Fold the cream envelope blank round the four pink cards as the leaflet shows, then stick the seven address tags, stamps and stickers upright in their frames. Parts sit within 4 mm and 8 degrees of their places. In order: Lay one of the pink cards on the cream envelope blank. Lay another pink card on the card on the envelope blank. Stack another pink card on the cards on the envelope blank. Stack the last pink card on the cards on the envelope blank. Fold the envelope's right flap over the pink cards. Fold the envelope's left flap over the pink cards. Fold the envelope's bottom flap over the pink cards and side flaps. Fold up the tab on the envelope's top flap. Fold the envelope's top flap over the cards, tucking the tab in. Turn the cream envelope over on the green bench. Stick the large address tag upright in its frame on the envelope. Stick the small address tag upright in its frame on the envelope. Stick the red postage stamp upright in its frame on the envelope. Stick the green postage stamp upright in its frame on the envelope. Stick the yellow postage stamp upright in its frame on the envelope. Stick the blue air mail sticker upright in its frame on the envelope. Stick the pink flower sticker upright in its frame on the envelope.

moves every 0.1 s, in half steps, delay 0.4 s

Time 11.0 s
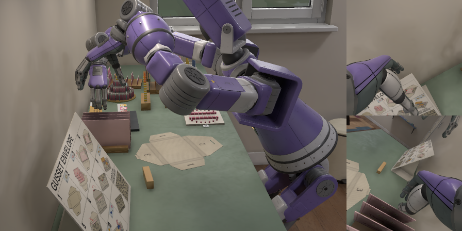C522 R435638612500600503506503400013t515533624i521561625m504561625r488561622e485594684 L447597546500600500599500513096t515512623i521394624m504394625r487393622e505584491

R500530500
R500538500
R500534500
R500522500
hold
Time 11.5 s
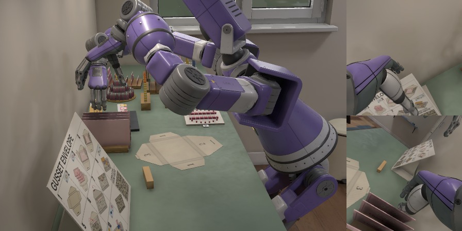C522 R435640612499600504506504400013t515533624i521561625m504561625r488561622e485594684 L447597546500600500599500513096t515512623i521394624m504394625r487393622e505584491

hold
hold
R500502500
R500508500
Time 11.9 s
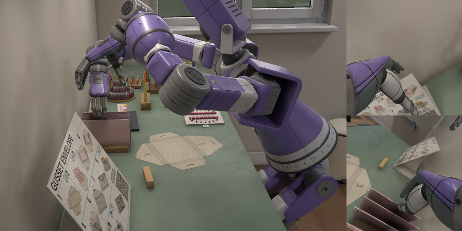C522 R435646612499600504506504400013t515533624i521561625m504561625r488561622e484597684 L447597546500600500599500513096t515512623i521394624m504394625r487393622e505584491

R502518501
R500526503e498502499
R500532503
R500530500t500503500i500498500m500497500r500497500
R502528501t500505500i500495500m500495500r500494500
R500514503t500505500m500495500
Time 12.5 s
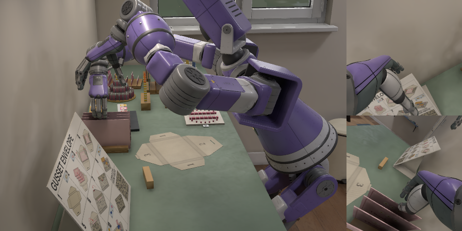C522 R435647612499600504506504400013t515533624i521561625m504561625r488561622e484597684 L447597546500600500599500513096t515512623i521394624m504394625r487393622e505584491

R500506503t500504500i500495500m500495500r500494500
Rt500504500i500495500m500495500r500494500
Rt500504500i500495500m500495500
R499500502t500502500m500499500
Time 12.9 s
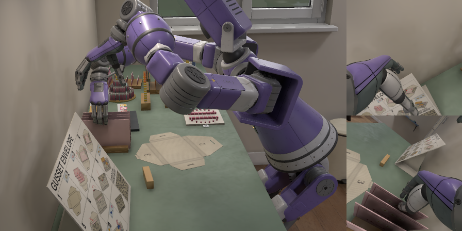C522 R435654612499600504506504400009t515535624i521559625m504558625r487559622e484599684 L447597546500600500599500513096t515512623i521394624m504394625r487393622e505583490

Rt501505498i500498499m500500499r500498499
Rt501509496i499497498m500499498r500497499
R500500500t501512495i499496497m500497498
Rt501511496
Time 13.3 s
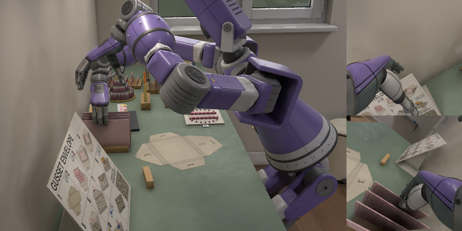C522 R435654613499600504506504400000t515538625i521553626m504553626r487552622e485600684 L447597546500600500599500513096t515512623i521394624m504394625r487393622e505583490

Ri500495498r501496498
hold
R500498500
R500490500r501497499
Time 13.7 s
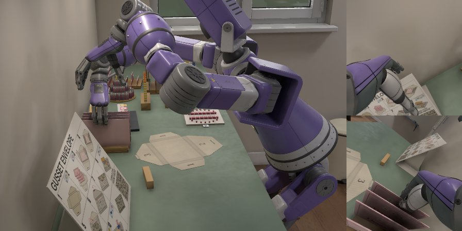C522 R435654613499600504506504400000t515540624i521552625m504553625r487552622e485600684 L447597546500600500599500513096t515512623i521394624m504394625r487393622e505583490

R500480500
R501460498
R500438497
R499414494
R501398496e499456489
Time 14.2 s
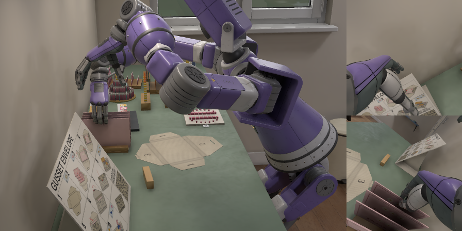C522 R435653613499600504507504400000t515540624i521552625m504552625r487552622e485599684 L447597546500600500599500513096t515512623i521394624m504394625r487393622e505583490

R504394495501502498500e501450488
R506398495505506497500e501448483
R515414494509510495500e502452484
R524434496513516490500e504456485
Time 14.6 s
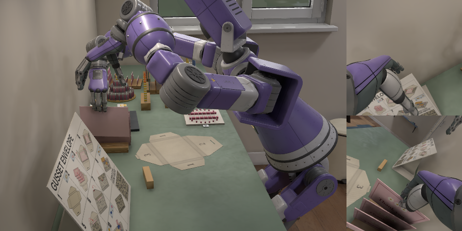C522 R435641612499600504506504400000t515540624i521553625m504552624r488550622e485595684 L447597546500600500599500513096t515512623i521394624m504394625r487393622e505583490

R535450494520524488500
R544470496525532484500
R554484496530538481500
R558496497533542477500e500480487
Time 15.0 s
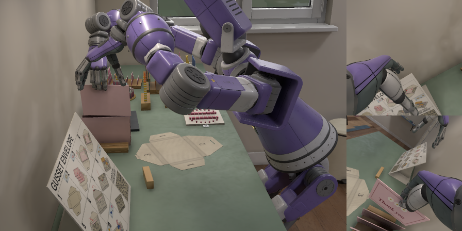C522 R438619611503600508501508400000t515540624i521553625m504552624r488550622e485585681 L447597546500600500599500513096t515512623i521394624m504394625r487393622e505584491

R561502497536542477500e497484485
R561504497536544477500e492490481
R561502497536546477500e495486481
R560504498536544477500
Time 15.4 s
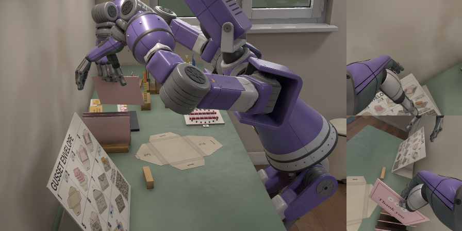C522 R448613612519595525480529406000t515540624i521553625m504552624r488550622e487576679 L447597546500600500599500513096t515512623i521394624m504394625r487393622e505583491

R560510498534542479500
R557518499532540479500
R550532501528534481500
R547550501525530484500
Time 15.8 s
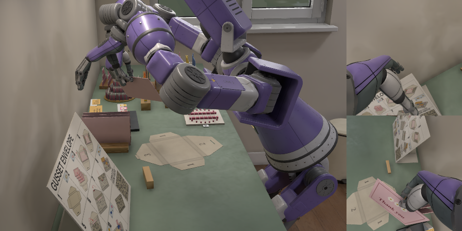C522 R462613612543582538459555427000t515540624i521553625m504552624r488550622e486574676 L447597546500600500599500513096t515512623i521394624m504394625r487393622e505583490

R542568502520524488500e493514499
R536582500515520491500e492518501
R530596501511514493500t499510497e486532502
R527604501508512493500e483538499
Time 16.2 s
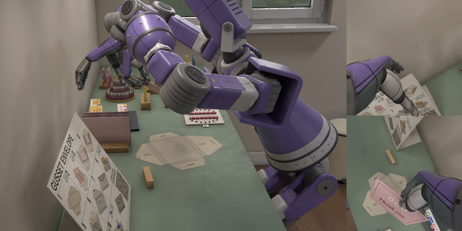C522 R474618612564565540452575454000t515540624i521553625m504552624r488550622e485571672 L447597546500600500599500513096t515512623i521394624m504394625r487393622e505583490

R527610501506510495500
R527608501508510496500
R527604501508510496500
R524596501505508497500e483544489
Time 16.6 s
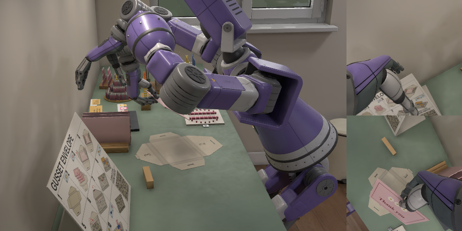C522 R482636612574556538453582469000t515540624i521553625m504552624r488550622e483576672 L447597546500600500599500513096t515512623i521394624m504394625r488393622e505583490

R517574501504506498500e487530487
R510546500503504500500
R506522499
hold
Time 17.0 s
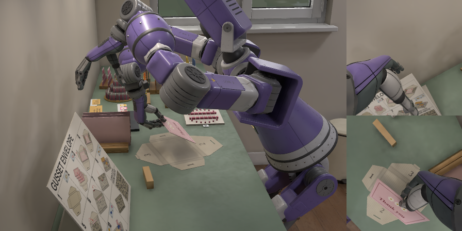C522 R487655612578552535454585477000t515540624i521553625m504552624r488550622e479586671 L447597546500600500599500513096t515512623i521394624m504394625r487393622e505583490

R500500500
hold
hold
R499504502497498498500
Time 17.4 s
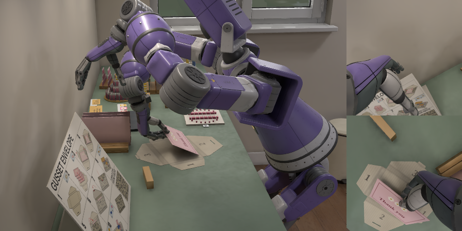C522 R490666612580550534454587480000t515540624i521553625m504552624r488550622e477590669 L447597546500600500599500513096t515512623i521394624m504394625r487393622e505583491

R499510502495496496500
R498518503491494493500
R496524502486492492500
R492530501489494491500
R488532499494500495500t500508497i500495498m500499500
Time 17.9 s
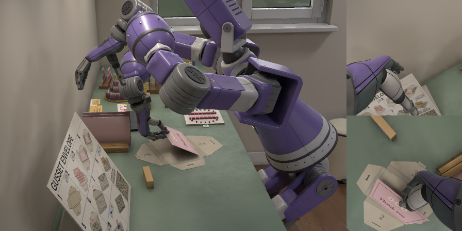C522 R490667612580550534455587479000t515540624i521553625m504552624r488550622e477591669 L447597546500600500599500513096t515512623i521394624m504394625r487393622e505583491

R487534497498502496500t500503499i500498499r500499500
R488530496500504497500t500499500i500501500m500501500r500501500
R492518497t500499500i500501500r500502500
R497504498t500498500i500502500m500502500r500502500
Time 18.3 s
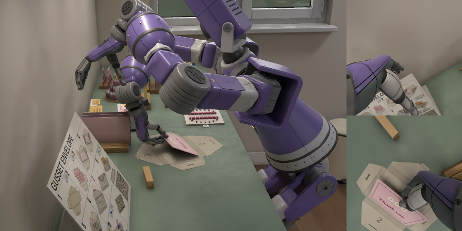C522 R489672613581548534461587470000t515540624i521553625m504552625r488550622e477596671 L447597546500600500599500513096t515512623i521394624m504394625r487393622e505583491

R498496499t500498500i500502500m500503500r500503500
Rt500494500i500505500m500506500r500507500
R500496500t500495500m500506500r500509500
Ri500504500
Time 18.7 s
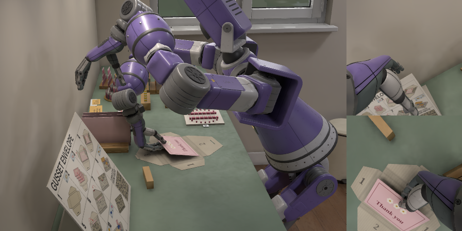C522 R487677612583546532462588471000t515539624i521555625m504553625r488551622e476600669 L447597546500600500599500513096t515512623i521394624m504394625r488393622e505583491

R500498500
hold
Rm500501500
hold
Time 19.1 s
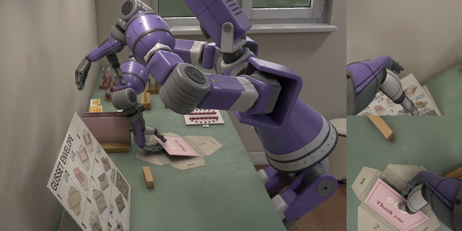C522 R487676612582547532462588471011t515534624i521560625m504559625r488559622e476600669 L447597546500600500599500513096t515512623i521394624m504394625r488393622e505583491

R497498500
R490496497
R481492492
R470478487e494488482
R462458483499498502500e495476484
R460438486494492505500e501468493
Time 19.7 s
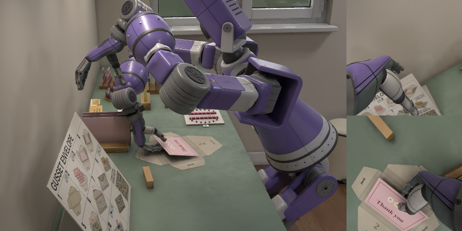C522 R486676612582547532462588471013t515533624i521561625m504561625r488561622e476600669 L447597546500600500599500513096t515512623i521394624m504394625r487393622e505583491

R461428495488484509500e505466506
R458432502476474517500e514468521
R457446510469464524500e520476536
R455450513465458526500e524480541
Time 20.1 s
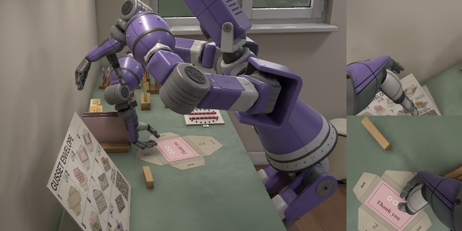C522 R481671609582547532461587470013t515533624i521561625m504561625r488561622e475597666 L447597546500600500599500513096t515512623i521394624m504394625r487393622e505583491

R455454513465458526500
R453456514463458527500
R452458516463458527500
R448464518463458527500
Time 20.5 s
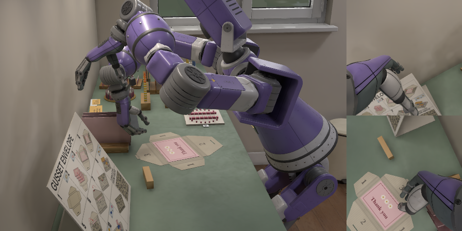C522 R470657610567564538459574446013t515533624i521561625m504561625r488561622e477591670 L447597546500600500599500513096t515512623i521394624m504394625r487393622e505583490

R442472519463458527500
R438482520466458527500
R436488524466458527500
R433496524466460527500e511522521
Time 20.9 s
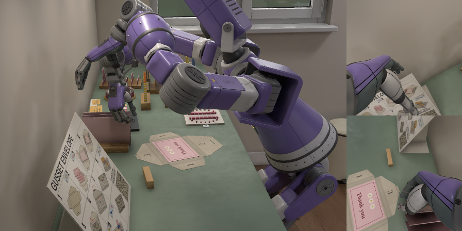C522 R459649613540585534468548418013t515533624i521561625m504561625r488561622e482590679 L447597546500600500599500513096t515512623i521394624m504394625r488393622e505583490

R436500524468462525500
R451500517475472519500
R469500511485482513500
R485500503492490507500
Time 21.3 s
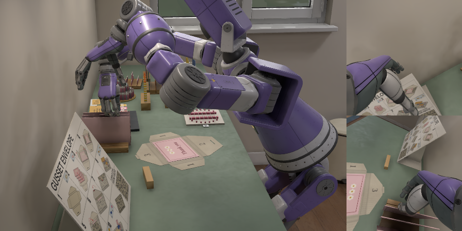C522 R445645616514597519489520403013t515533624i521561625m504561625r488561622e486594686 L447597546500600500599500513096t515512623i521394624m504394625r487393622e505583490

hold
R500500500
hold
hold
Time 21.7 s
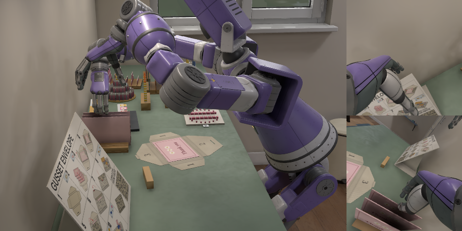C522 R435646619500600504505504400013t515533624i521561625m504561625r488561622e487599687 L447597546500600500599500513096t515512623i521394624m504394625r488393622e505583490

R500504500
R500510500
R500518500
R502524501
R502530501
R500534500t500502500i500498500m500498500r500496500
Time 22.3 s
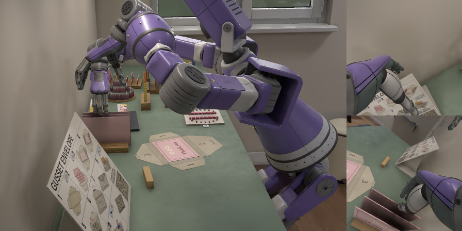C522 R435646619500600504506504400013t515533624i521561625m504561625r488561622e487599687 L447597546500600500599500513096t515512623i521394624m504394625r488393622e505583491

R499526502t500504500i500495500m500496500r500494500
R499514502t500504500m500496500r500494500
Rt500504500i500495500m500496500r500494499
R500502500t500504500i500495500m500496500r500495499
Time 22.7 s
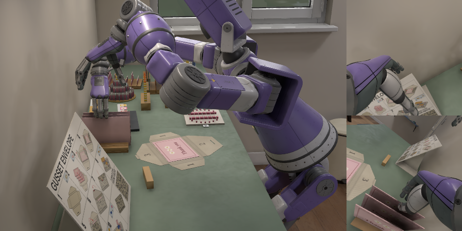C522 R435651619500600504506504400013t515533624i521561625m504561625r488561622e487601688 L447597546500600500599500513096t515512623i521394624m504394625r488393622e505583491

Rt500504500i500495500m500496500
R500500503t500504500i500495500m500495500
Rt500502499i499499499m501500500r500499500
Rt500506497i499497498m501500499
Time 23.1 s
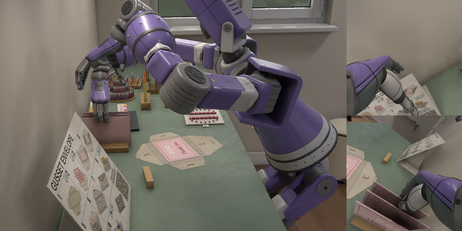C522 R435654619500600504506504400005t515537624i521556625m504557625r488555622e487603688 L447597546500600500599500513096t515512623i521394624m504394625r487393622e505583490

Rt501511496i499494497m500499499r500498499
Rt501513496i500496498m500499499
Rt501514496i500496498m500497499
Ri500496498
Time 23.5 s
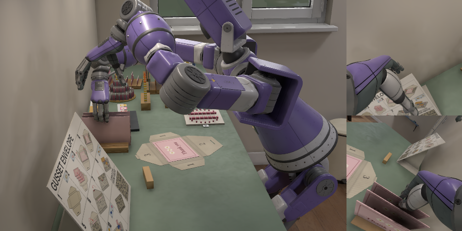C522 R435654620500600504506504400000t515538625i521553626m504553625r487552622e487603688 L447597546500600500599500513096t515512623i521394624m504394625r487393622e505583490

R500498500t501513496i500496498m500498500
R500492500i499496498m500499500
R500482497
R500462497e498476496
R500440497
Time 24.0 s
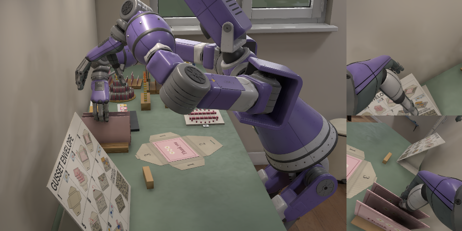C522 R435654620500600504506504400000t515539625i521550625m504552624r487552621e487603688 L447597546500600500599500513096t515512623i521394624m504394625r487393622e505583490

R500416497
R502404497
R502396494503502500500
R505398494504504498500e497454485
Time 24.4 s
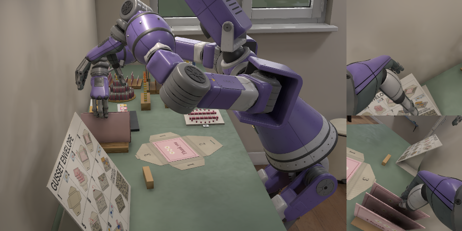C522 R435650619500600504506504400000t515539625i520550625m504552625r487552621e487601688 L447597546500600500599500513096t515512623i521394624m504394625r487393622e505583490

R513414493506508495500e498450483
R521428493512514491500
R532448492520522488500
R539466490524530486500
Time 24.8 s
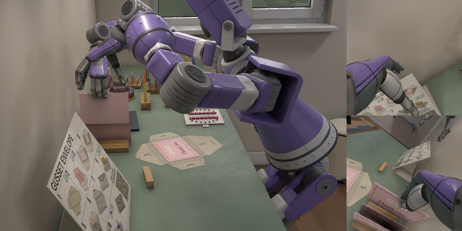C522 R435628618500600505505505400000t515539625i520550625m504552625r487552621e487594686 L447597546500600500599500513096t515512623i521394624m504394625r488393622e505583490

R549482490529536482500
R553494491532540479500
R554502489533542477500
R556506490534542479500
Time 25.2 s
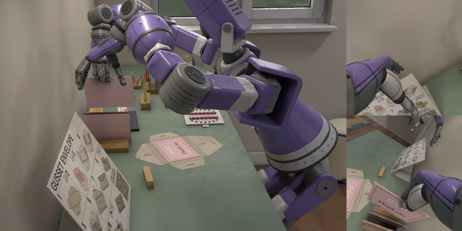C522 R441615617508599515494515401000t515539625i520550625m504552625r487552621e487584683 L447597546500600500599500513096t515512623i521394624m504394625r487393622e505583491

R555518492533540480500t502513496i500496498m500498499r501500500e501472483
R555530492530538481500e499478484
R552546492528534481500
R553560493526532483500
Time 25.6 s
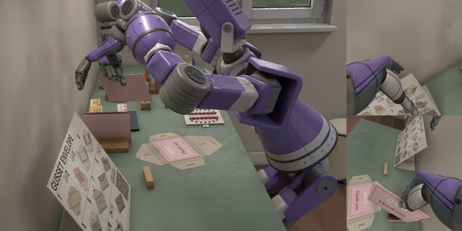C522 R453613616529590532470540413000t515539625i520550625m504552625r487552621e487578680 L447597546500600500599500513096t515512623i521394624m504394625r488393622e505583491

R549574495521528486500
R548588494520526488500e488518496
R548596494520526488500e485520491
R548598494520524488500e481526488
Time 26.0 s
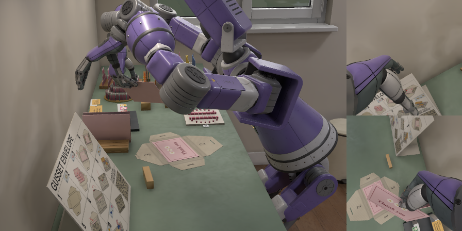C522 R465621615550577540457562435000t515539625i520550625m504552625r488552621e487574677 L447597546500600500599500513096t515512623i521394624m504394625r487393622e505583490

R549598495519524489500e480532487
R549598495517524488500e480532484
R546594496517522488500
R544588496516520490500
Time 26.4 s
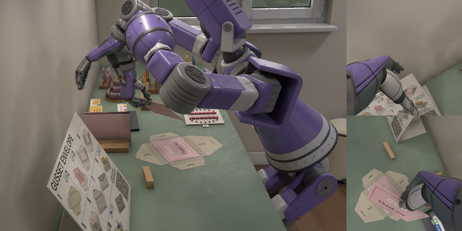C522 R476639614564565540452575454000t515539625i520550625m504552625r488552622e484577675 L447597546500600500599500513096t515512623i521394624m504394625r488393622e505583490

R530564498512516494500
R521544499508510496500
R508520499504504498500
R503506500
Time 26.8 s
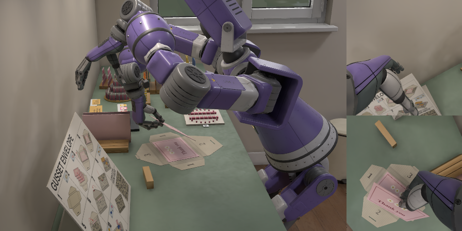C522 R485656613575555537453583471000t515539625i520550625m504552625r488552622e479584671 L447597546500600500599500513096t515512623i521394624m504394625r487393622e505583490

R500500500
hold
hold
R500504500
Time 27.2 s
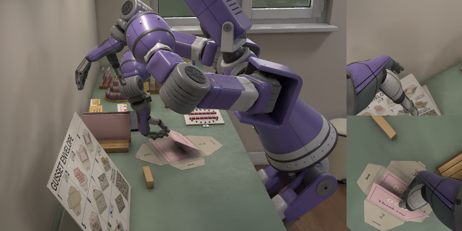C522 R490666612580550535454587480000t515539625i520550625m504552625r488552622e477590669 L447597546500600500599500513096t515512623i521394624m504394625r487393622e505583490

R497508500
R494516501503502500500t503513495i500497498m500498498r499500500
R494524501506502499500
R491532498504500498500
R488534496t502510497i500498499m500498499
R487534495501500498500t500503499i500499500m500499500e491516483
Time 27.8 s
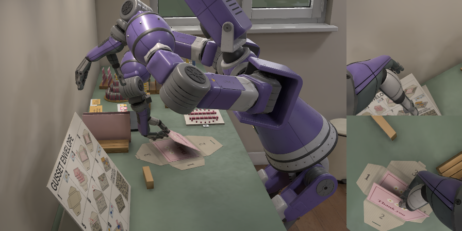C522 R490667613579550535454587480000t515539625i520550625m504552625r488552622e477590669 L447597546500600500599500513096t515512623i521394624m504394625r487393622e505583490

R487530495501500498500t500499500i500501500m500501500r500501500e490512477
R492518497t500499500i500501500m500501500e494508485
R497504498t500498500i500502500m500502500r500502500
Rt500498500i500505501m500503500r500503500
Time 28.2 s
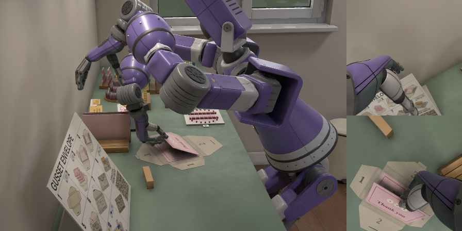C522 R488673612580548536455588483000t515539624i521551626m504552624r487553622e475594666 L447597546500600500599500513096t515512623i521394624m504394625r487393622e505583490

R500496500t500496499i500507500m500506500r500506500
R500496500t501495499i500511499m500506500r500506500
R500496500t500497500i500513500m500505501
Rt500499500i500506500
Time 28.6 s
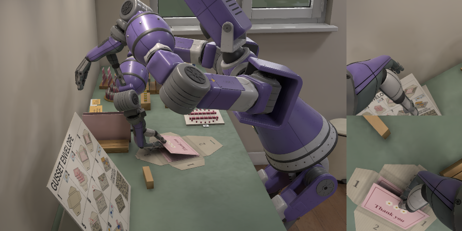C522 R487677611581547536456588483001t515536625i521550625m504553624r487554622e474596663 L447597546500600500599500513096t515512623i521394624m504394625r487393622e505583490

Rt500501500
hold
Rt500501500
R498500499
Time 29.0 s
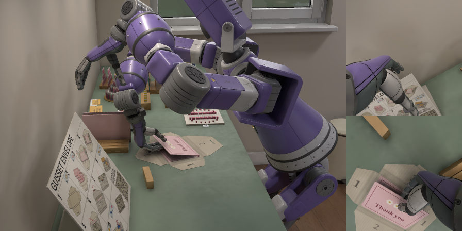C522 R486676611581547536456588483014t515531624i521560625m504560624r487560622e474595663 L447597546500600500599500513096t515512623i521394624m504394625r488393622e505583490

R492498497
R483492492
R471480488
R463466486
R461446488496496502500
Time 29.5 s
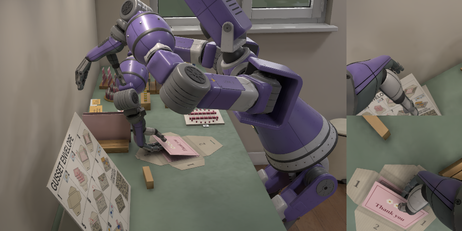C522 R486676611581547536456588483014t515532624i520561626m504561625r487561622e474595663 L447597546500600500599500513096t515512623i521394624m504394625r487393622e505583490

R462430493491488505500
R462434503481476511500
R462446513472466516500e520468536
R461454518467460520500
